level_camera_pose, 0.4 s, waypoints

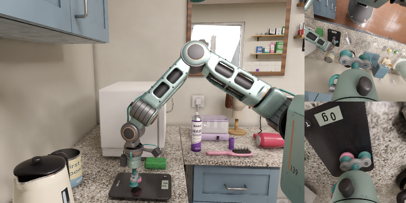R -67 428 755, 0 100 1, -9 1 -100, 0. L 99 -128 513, 0 100 0, -8 0 -100, 40. Camera 474, 0 18 98, 100 1 0
R483607439500600501491501400000 L525468378500600500492500400040

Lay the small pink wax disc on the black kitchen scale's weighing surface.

R483610438500600498491498400000
